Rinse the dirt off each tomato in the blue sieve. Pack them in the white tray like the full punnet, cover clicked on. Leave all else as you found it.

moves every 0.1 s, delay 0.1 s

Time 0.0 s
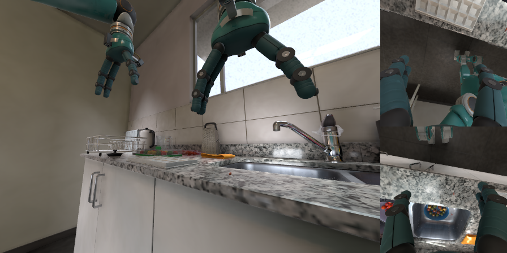C492 R518486294501600500413501549126t500425646i512574647m488574647e583440260 L447462330499600500587501451126t500575645i512426647m488426647e395428284 E529491

hold
B502502497
B506508491
B512516482
B517523473
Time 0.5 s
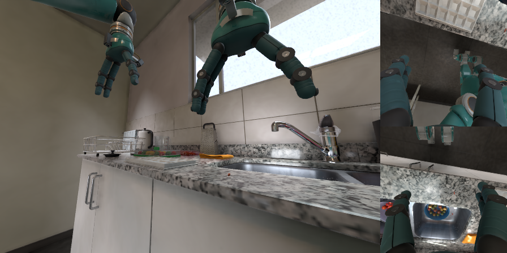C491 R521483299500600500414500551126t500425646i512574647m488574647e586437265 L451458337499600501586501450126t500575645i512426647m488426647e397425292 E529491

B521528466
B524531463
B525531462
B524530464
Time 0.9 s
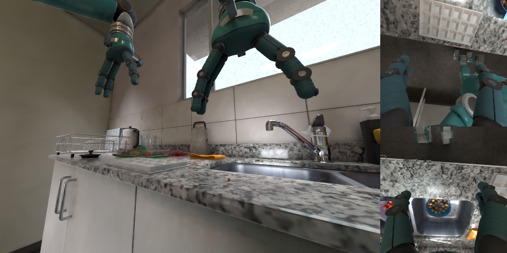C491 R519482299501600500414501550126t500425646i512574647m488574647e585436264 L450457336499600501587501450126t500575645i512426647m488426647e397424290 E529491

B521527467
B517522474
B511514482
B505507491
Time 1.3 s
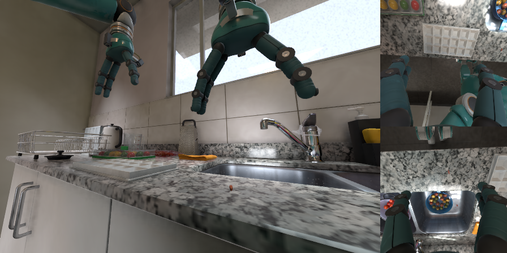C491 R520483299501600500413501550126t500425646i512574647m488574647e586436264 L450458336499600500587501451126t500575645i512426647m488426647e397424288 E529491

hold
hold
hold
hold
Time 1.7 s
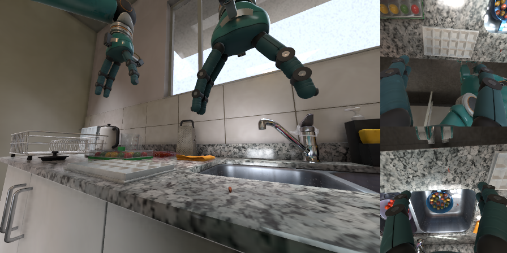C491 R520483297501600500413501549126t500425646i512574647m488574647e586436264 L449458333499600501588501452126t500575645i512426647m488426647e397424286 E529491

R505499504502503501500t500501500i500499500m500499500 Lt500498500i500502500m500502500
R512497506505506501500t500510500i500490500m500490500 Lt500490500i500510500m500510500
R519495509508509502500t500512500i500488500m500488500 Lt500488500i500512500m500512500
R523494511509512503500t500511500i500489500m500489500 Lt500489500i500511500m500511500
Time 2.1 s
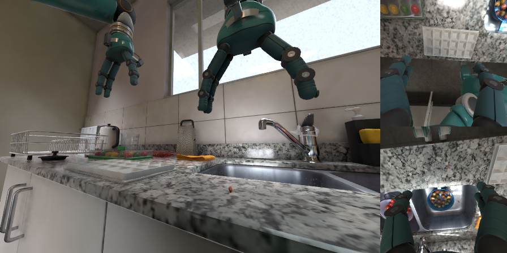C491 R523482299500600505416497554120t500430646i512568647m488568647e588436262 L449458333500600500588501452120t500569646i512432647m488432647e397424286 E529491

R524493513510514503500t500508499i500490499m500490499 Lt500492500i500511500m500511500
R525494514511514503500t500507500i500489500m500489500 Lt500493500i500511500m500511500
R525494514511514503500t500506500i500489500m500489500 Lt500494500i500511500m500511500
R526493513511513503500t500506500i500488500m500488500 Lt500494500i500511500m500511500
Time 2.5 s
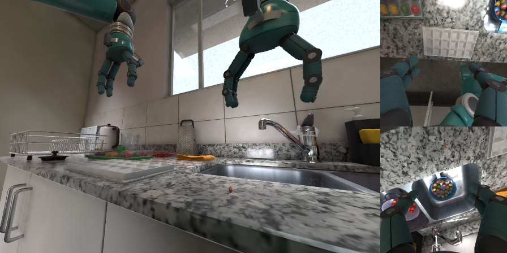C491 R535479306497597522430482570093t500442646i512553647m488553647e599436254 L449458333500600500588501452093t500557646i512447647m488447647e397424286 E529491

R525493513511513503500t500507500i500489500m500489500e517499482 Lt500494500i500511500m500511500
R525493514511514503500t500507500i500489500m500489500e515498482 Lt500493500i500511500m500511500
R525493514510514503500t500508500i500488500m500488500e513499484 Lt500492500i500511500m500511500
R525493514511514503500t500509500i500488500m500488500 Lt500491500i500512500m500512500
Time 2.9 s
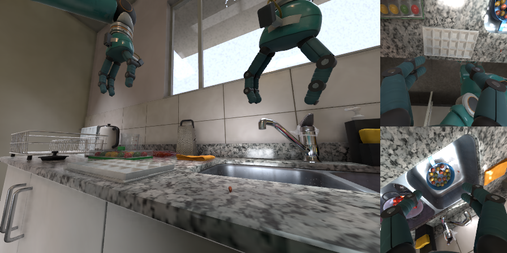C491 R546475312499593538447467578073t500450646i512540647m488540647e606436246 L449458333500600500588501452073t500550646i512460647m488460647e397424286 E529491

R525494514511514503500t500509500i500488500m500488500 Lt500491500i500512500m500512500
R525494513511514503500t500509500i500488500m500488500 Lt500491500i500512500m500512500
R525494514511514503500t500509500i500488500m500488500 Lt500491500i500506500m500506500
R524494514511513503500t500512500i500489500m500489500 Lt500489500i500506500m500506500
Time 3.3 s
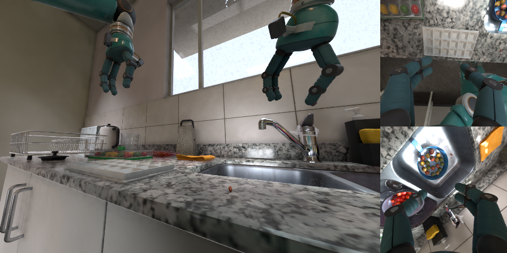C491 R555473318504586551463454581051t500459646i512528647m488528647e610437242 L449458333500600500588501452052t500541646i512471647m488471647e397424286 E529491

R525494514510513503500t500512500i500494500m500494500 Lt500488500i500504500m500504500
R525494514511514503500t500512500i500496500m500496500 Li500501500m500501500
R525494514511514503500t500509500 Lt500493498i500507498m500507498
R524494514511514502500t500506498i500494498m500494498e504500493 Lt500496500i500501500m500501500
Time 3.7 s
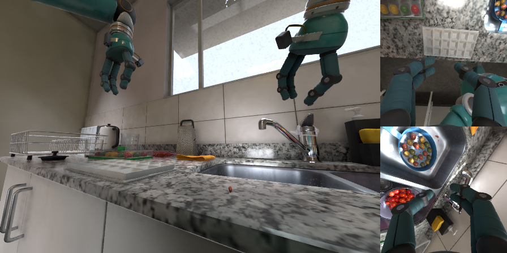C491 R566470324511577562481440578030t500473646i512520647m488520647e613439238 L449458333500600500588501452037t500529646i512475647m488475647e397424286 E529491

R524493514511514502500t500504500i500499500m500499500 Lt500493498i500505499m500505499
R524493514511513503500t500505499i500497499m500497499 Lt500488497i500508498m500508498
R525494514511513503500t500510497i500494498m500494498 Lt500499500i500499500m500499500
R525494514511514503500t500501500i500501500m500501500 Lt500503501
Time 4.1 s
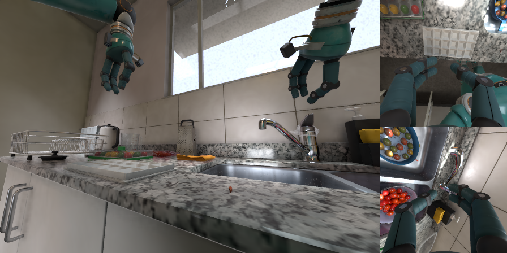C491 R577467331522567571499428569021t500479645i512517646m488517646e615440235 L449458333500600500588501452021t500519644i512482645m488482645e397424286 E529491

R524494515511514503500t500499501i500503501m500503501
R524494515511514503500
R523494514510513503500
R522495513509512503500e499501503
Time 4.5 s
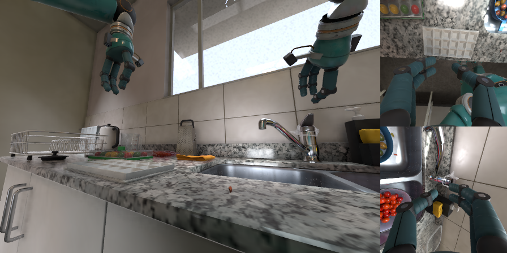C491 R589464338535556575517417554021t500480645i512518647m488518647e616443237 L449458333499600500588501452030t500524645i512477646m488477646e397424286 E529491

R517496510508510502500
R512496507506507501500
hold
R502499501501501500500
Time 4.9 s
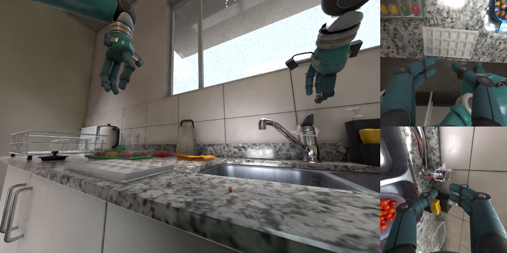C491 R595462341542550575524414544022t500480646i512519647m488519647e616443238 L449458333499600500588501452030t500524645i512477646m488477646e397424286 E529491

R500500500
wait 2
L500501501
L501503503500500498500
L501505506501500495500
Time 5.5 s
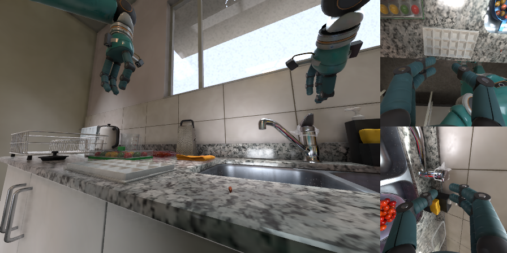C491 R595462341542550575524413544022t500480646i512519647m488519647e616443238 L449458334500600500588500452030t500524645i512477646m488477646e397424286 E529491

L502508510502500493500
L505511513502501491500
L508515516502502490500
L512517519503502488500
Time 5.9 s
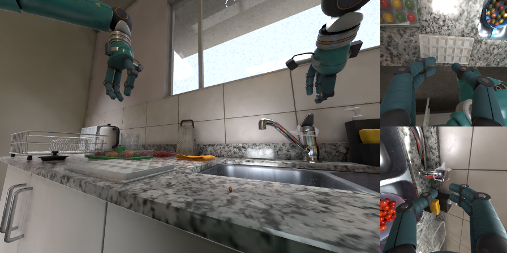C491 R595462341542550575524414544022t500480646i512519647m488519647e616443238 L452463339513599503586490450030t500524645i512477646m488477646e392432291 E529491

L517519520503502486500e488529519
L524519520503503484500e491532523
L533520520503505483500e495535527
L541519519503506483500e500536530
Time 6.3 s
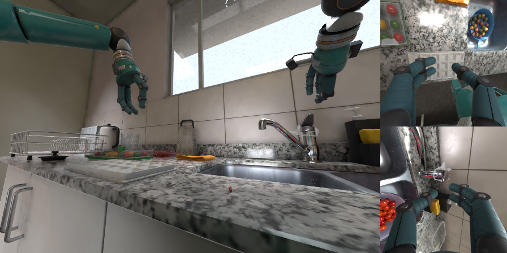C491 R595462341542550575524414544022t500480646i512519647m488519647e616443238 L460470347532594506581475447030t500524645i512477646m488477646e389441297 E529491

L550517515503508482500e507536532
L558514510503509482500e513535534
L565511504504511483500e520532535
L565510498504514486500e527525534
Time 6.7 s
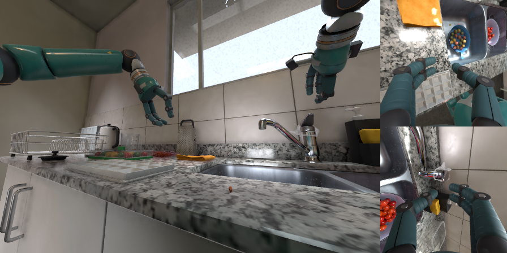C491 R595462341542550575524414544022t500480646i512519647m488519647e616443238 L487477353559581503562457434030t500524645i512477646m488477646e394461316 E529491

L558511493504516492500e531518531
L547513489505517498500e532510526
L539513488506517502500e531502521
L535513487506518505500e534495519
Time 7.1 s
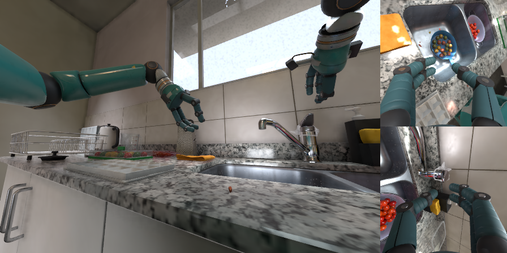C491 R595462341542550575524414544022t500480646i512519647m488519647e616443238 L506482349563577494543458420030t500524645i512477646m488477646e405466325 E529491

L533512485507518506500e533492516
L531512484509517507500e532490513
L527510485509516507500e531487510
L524508486509515508500e532484508
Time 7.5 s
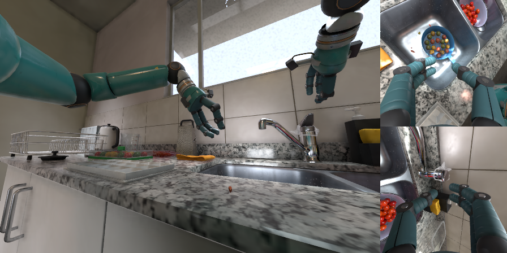C491 R595462341542550575524414544022t500480646i512519647m488519647e616443238 L521488342551585488522473406030t500524645i512477646m488477646e423461334 E529491

L521507488509514508500e528483505
L518506489509512507500e526484503
L514505491509511506500e522485501
L511503493508509506500e519484499
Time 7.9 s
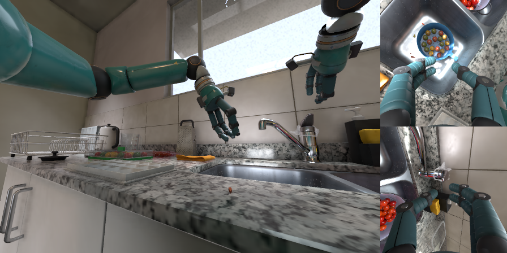C491 R595463341542550575524414544022t500480646i512519647m488519647e616443238 L529491337540591491506488401030t500524645i512477646m488477646e434454335 E529491

L508502494506507505500e516485498
L506501496505506504500e512491499
L504501498504504503500e509493499
L503501499502502502500
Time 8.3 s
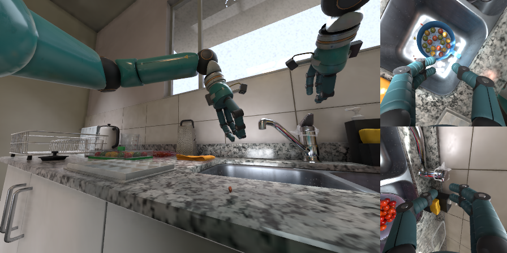C491 R595462341542550575524413544022t500480646i512519647m488519647e616443238 L532491336533594495497496400030t500524645i512477646m488477646e440449335 E529491

hold
hold
hold
R504505508 L506509500
R508511518 L514520500501500500500
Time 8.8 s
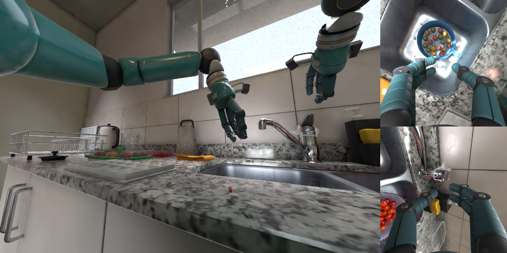C491 R595462341542550575524414544022t500480646i512519647m488519647e616443238 L532491336532595495497496400030t500524645i512477646m488477646e441449334 E529491

R511517526 L523531501
R513518528 L528537501
R511515524 L530539501
R509512519 L531541501e529515503
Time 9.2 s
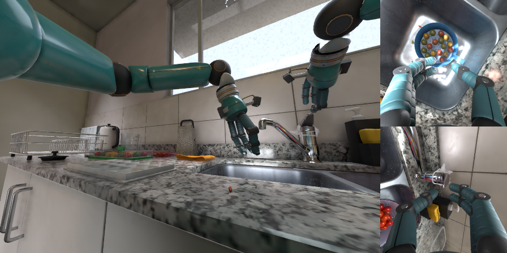C491 R599468351542551575525414544022t500480646i512519647m488519647e614447243 L541503336532595496497497400030t500524645i512477646m488477646e448454337 E529491

R508510515e496505509 L531541501
R507508514500500500500e496501506 L531540501
R506501511497500502500e494498507 L530540501501500499500
R504495507494500503500 L528537501
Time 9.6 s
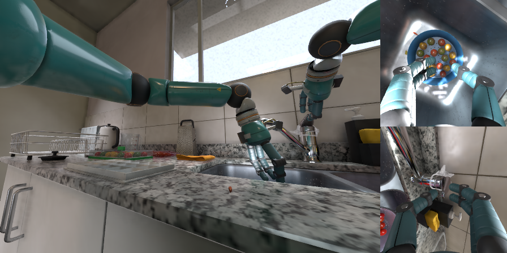C491 R603473359542551575525414545022t500480646i512519647m488519647e612449248 L556523336532595496497497400030t500524645i512477646m488477646e465464337 E529491

R503491505494500504500 L522529500
R502491504494500504500 L516520500
R502492504494500503500 L508510500
R502493504495500503500t500503499 L503503500
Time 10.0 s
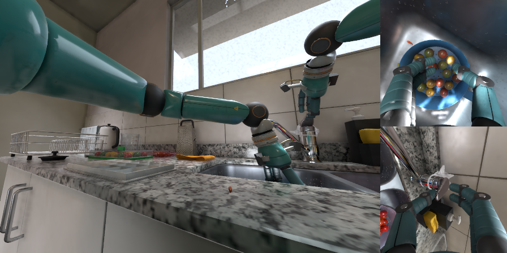C491 R604470361539560569530420553024t500477646i512519647m488519647e608447251 L565534337532595496497497400030t500524645i512477646m488477646e473470336 E529491

R501496503
R501499501500500500500t500504499
R499503498503500498500t500505499
R497504495505500497500
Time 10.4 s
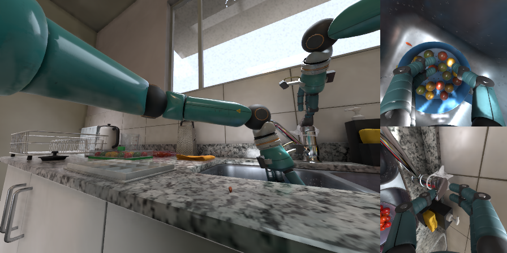C491 R605469361538563567531423555024t500478646i512519647m488519647e607447252 L565534337532595496497497400030t500524645i512477646m488477646e473470336 E529491

R494499488505500497500t500504499
R490491483504500498500t500501500 L500500500
R490487482t500499500
R492489486t500498500
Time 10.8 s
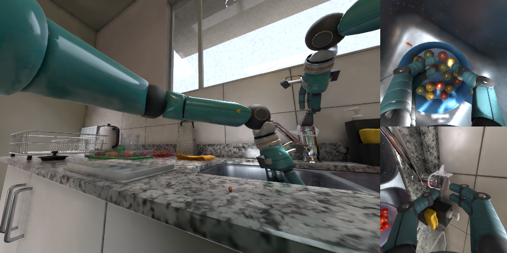C491 R601467356540556572528417549019t500482645i512519647m488519647e611446247 L565534337532595497497497400030t500524645i512477646m488477646e473469336 E529491

R496494493e500493495
R499498498
hold
hold
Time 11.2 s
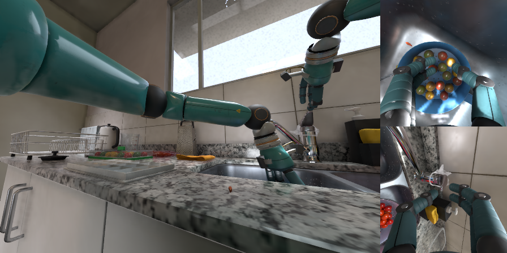C491 R600465353540557572528418549021t500480645i512519647m488519647e611444246 L565534337532595496497497400030t500524645i512477646m488477646e473470336 E529491

hold
L506507501
L512514501
L513521500
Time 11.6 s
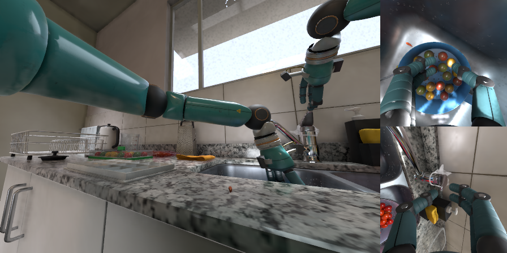C491 R600465353540557572528418549021t500480645i512519647m488519647e611444246 L566535337533594497497497400030t500524645i512477646m488477646e474470336 E529491

L509524500
L504521500
L502516500
L500514500
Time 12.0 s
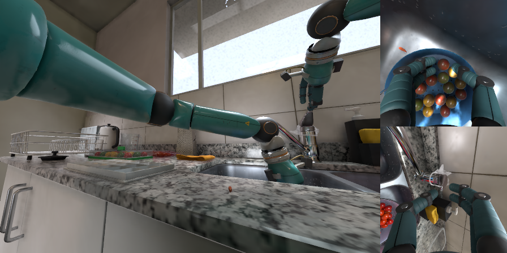C491 R600465353540557572528418549021t500480645i512519647m488519647e611444246 L570544337532595496497497400030t500524645i512477646m488477646e478476335 E529491

L500512500t500496500i500503500m500503500
L500509500i500504500m500504500
L500505500t500496500i500504500
Li500500501m500501500
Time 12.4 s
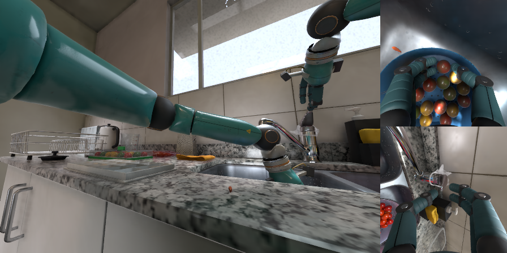C491 R600465353540557572528418549021t500480645i512519647m488519647e611444246 L570549337532595497497497400025t500522645i512480646m488480646e479479334 E529491

Lt500497499i500499500m500501500
Lt500494498i500502499m500504499
hold
Li500503499m500505498
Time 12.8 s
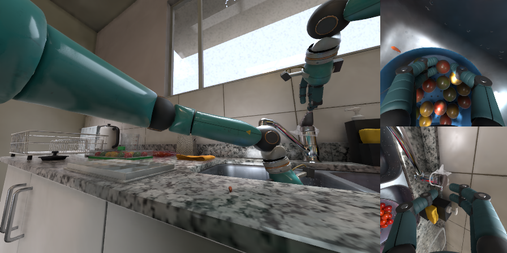C491 R600465353540557572528418549021t500480645i512519647m488519647e611444246 L570549337533595497497498400023t500520645i512481646m488480646e479479334 E529491

Lm500506499
hold
L500499500t500495499m500505499
L500489500503501499500
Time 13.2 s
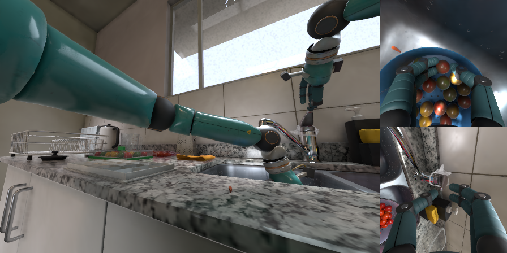C491 R600465353540557572528418549021t500480645i512519647m488519647e611444246 L570549337532595497497498400021t500520645i512483645m488481646e479479334 E529491

L499477502507501498500t500496499i500501500
L495469512511501497500t500497499m500504499
L490470524514501497500
L486478536515501497500i500501500
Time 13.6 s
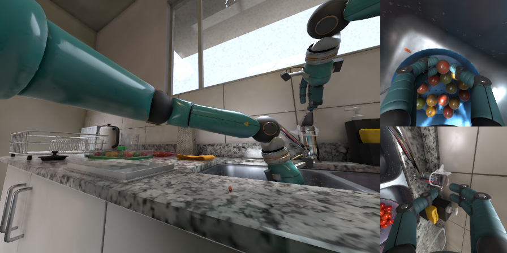C491 R600465353540557572528418549021t500480645i512519647m488519647e611444246 L569541339535594505496507400021t500519645i512482646m488481646e476473335 E529491

L485488541514502498500
L487494536511501498500
L490496526508501498500
L495498513
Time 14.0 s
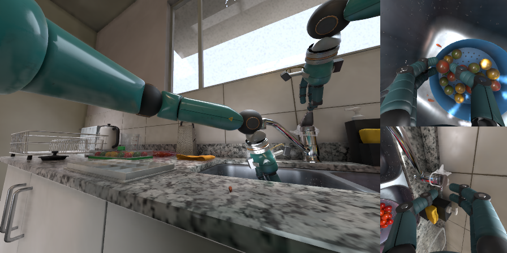C491 R600465353540557572528418549021t500480645i512519647m488519647e611444246 L564535355539589523495527404021t500520645i512482646m488480647e468468337 E529491

hold
hold
hold
hold
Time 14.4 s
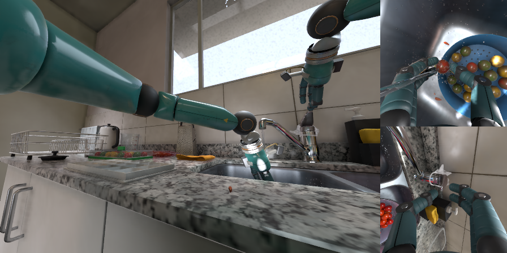C491 R600465353540557572528418549021t500480645i512519647m488519647e611444246 L562534359540588526494530405021t500520645i512482646m488480647e467468337 E529491

hold
hold
L491493496499500501500e494490500
L482486491499500503500
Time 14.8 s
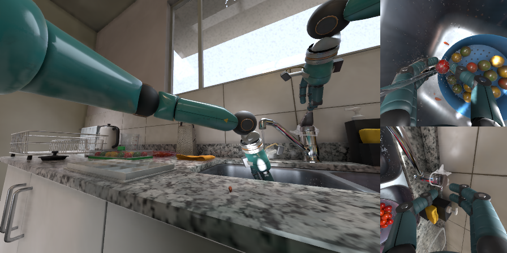C491 R600465353540557572528418549021t500480645i512519647m488519647e611444246 L562534359539588526494530405021t500520645i512482646m488480647e467468337 E529491

L472478485498500504500
L465476481496500505500
L462471481496500505500
L461471480496500506500t500495499i500502500
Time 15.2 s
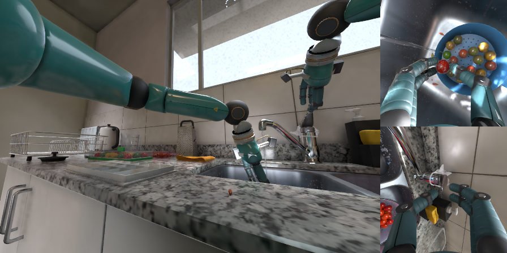C491 R600466353540557572528418549021t500480645i512519647m488519647e611445245 L551527353535591523493527404021t500520645i512482646m488480647e458461338 E529491

L461470479496500506500i500503499
L462470479496500506500t500494498m500505498
L461470479496500507500i500504499m500506498
L461471479496500507500t500494498i500503499
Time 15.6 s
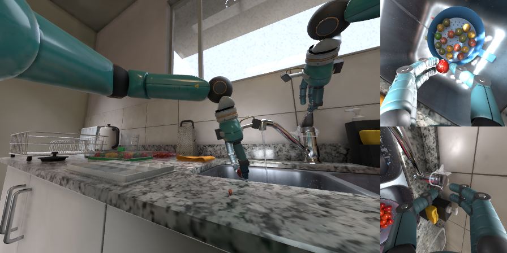C491 R600466353540557572528418549021t500480645i512519647m488519647e611445245 L533513343527595518491521403021t500519645i512483646m488480646e441452335 E529491

L460472479496500506500e471483489
L459474478496500506500
L458478477496500506500
L457482477496500506500
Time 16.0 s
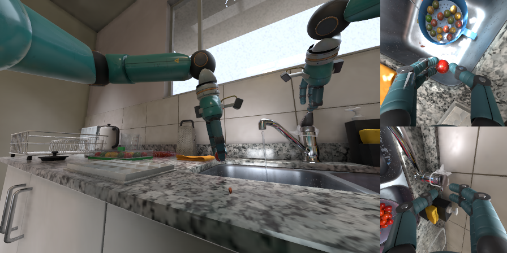C491 R600466353540557572528418549021t500480645i512519647m488519647e611444245 L517502334520597513489516402020t500519645i512483646m488480646e432446332 E529491

L455487476495501507500
L454491476495501507500
L454494476496500506500
L454497475496500506500
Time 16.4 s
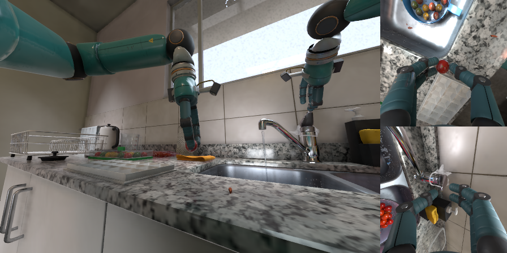C491 R600465353540557572528418549021t500480645i512519647m488519647e611444245 L498497324511599507487509401020t500519645i512483646m488480646e418445326 E529491

L455502476496500506500
L458505478496500506500
L467508483497500505500
L478509488497500503500
